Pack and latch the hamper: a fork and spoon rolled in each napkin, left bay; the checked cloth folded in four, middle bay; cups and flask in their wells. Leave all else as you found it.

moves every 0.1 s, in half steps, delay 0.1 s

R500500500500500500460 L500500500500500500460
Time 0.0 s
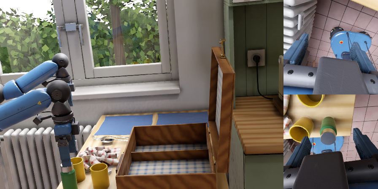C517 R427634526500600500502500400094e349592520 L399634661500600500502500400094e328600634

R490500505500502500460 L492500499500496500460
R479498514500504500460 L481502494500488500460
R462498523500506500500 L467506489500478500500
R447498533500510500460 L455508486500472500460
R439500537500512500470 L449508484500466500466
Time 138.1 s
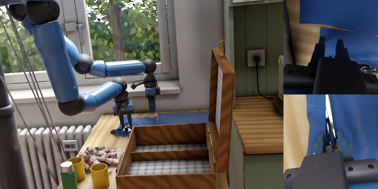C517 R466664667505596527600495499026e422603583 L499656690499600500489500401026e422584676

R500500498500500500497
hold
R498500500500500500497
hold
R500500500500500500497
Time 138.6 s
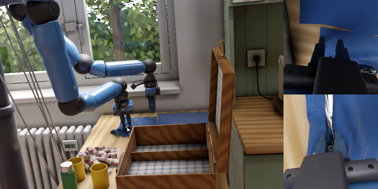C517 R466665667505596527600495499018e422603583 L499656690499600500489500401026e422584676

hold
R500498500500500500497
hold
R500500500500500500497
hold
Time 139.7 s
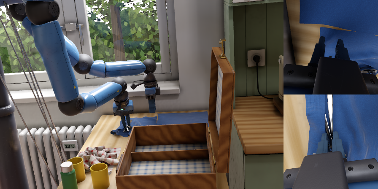C517 R466664667505596527600495499011e422603583 L499656690499600500489500401026e422584676

R500500500500500500515
hold
hold
hold
hold
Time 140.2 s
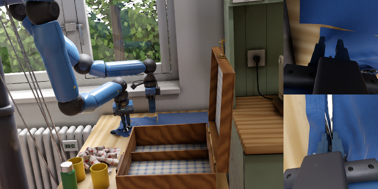C517 R466664667505596527600495499016e422603583 L499656690499600500489500401026e422584676

hold
hold
hold
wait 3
R500480496498500500500
R497462490496502502500
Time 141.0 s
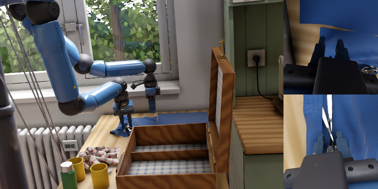C517 R466664667505596527600495499026e422603583 L499656690499600500489500401026e422584676

R495460482493512507500
R490468477491524509500
R488478481493530509500
R487488485495532508500
R487494489495532508500
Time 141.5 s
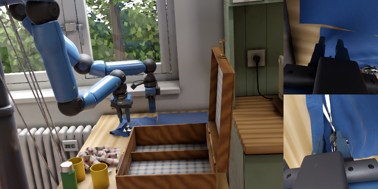C517 R464656663503598521599500484026e421603582 L499656690499600500489500401026e422584676

R485496491497532508500
R485496491499532506500
R487498491497534506500
R487498491497534506500
R485498491499532506500
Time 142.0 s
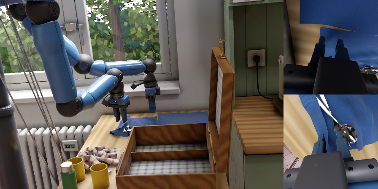C517 R461655660502599516589506454026e420604581 L499656690499600500489500401026e422584676

R485498491497532506500
R487500491497534506500
R487500491496534504500
R485500489494532504500
R485500489494532504500
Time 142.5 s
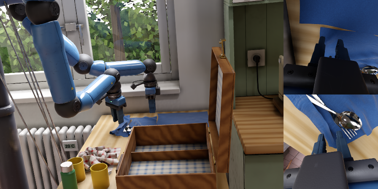C517 R457654658502599513569508428026e419604579 L499656690499600500489500401026e422584676

R487500491496534504500
R487500491496534504500
R487500491494532504500
R487500491494532502500
R485502491494534502500
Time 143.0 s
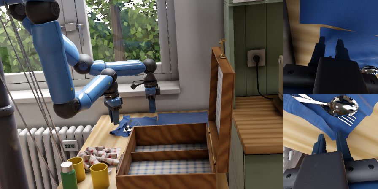C517 R453654655501600508543507410026e418604579 L499656690499600500489500401026e422584676

R485502491494534502500
R487502491494534502500
R487502493496532502500
R485504493496532502500
R490502495496524500500
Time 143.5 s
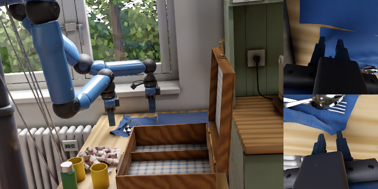C517 R450655653501600503512502401026e418604578 L499656690499600500489500401026e422584676

R494502497496516500500
hold
R498500498500502500500
hold
hold
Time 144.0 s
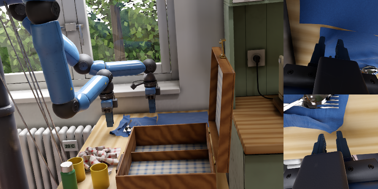C517 R448656652500600500498500400026e417604578 L499656690499600500489500401026e422584676

R502498502500492500496
R506498505502484500500
R509498509502476500500
R511498511504468500500
R513498511504466500500
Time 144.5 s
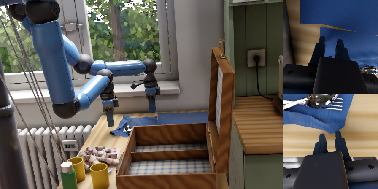C517 R449655653500600501509501400022e418604579 L499656690499600500489500401026e422584676

R513498511504466500500
R513498511504464498500
R513500509504464498500
R513500509504466498500
R513498511504466498500
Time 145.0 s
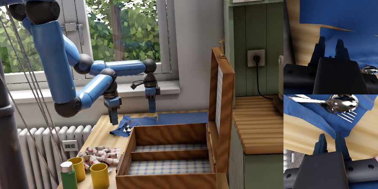C517 R453655656500600505542504409022e419604581 L499656690499600500489500401026e422584676

R513498511504466498500
R515500511504466498500
R515500511504466496500
R513500511504466496500
R513500509502466496500
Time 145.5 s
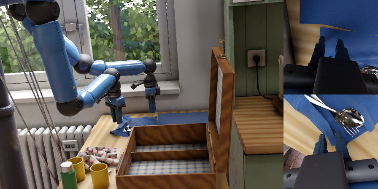C517 R457655659501600509569506428022e420603582 L499656690499600500489500401026e422584676

R513502511504466496500
R513504511504466496500
R515506511504466496500
R515506511504466496500
R515506511504466496500
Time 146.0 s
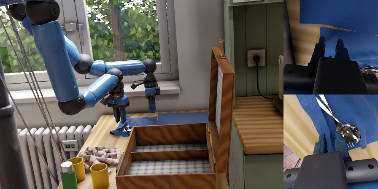C517 R460656662501599512589505454022e422603584 L499656690499600500489500401026e422584676

R515508509503466494500
R515510511503466494500
R515510511503466494500
R515510511503466494500
R511508507504474496500
